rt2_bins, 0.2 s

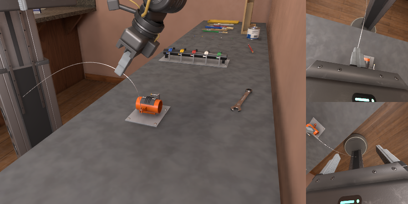R 369 -117 312, 0 0 -100, 0 -100 0, 110. L 469 106 154, -49 -26 -83, -47 88 0, 0. Camera 954 -212 354, -67 59 -45, 66 75 -2

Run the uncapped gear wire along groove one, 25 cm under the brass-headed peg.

0 128 128 128 128 128 128 0 124 137 129 125 131 100 255
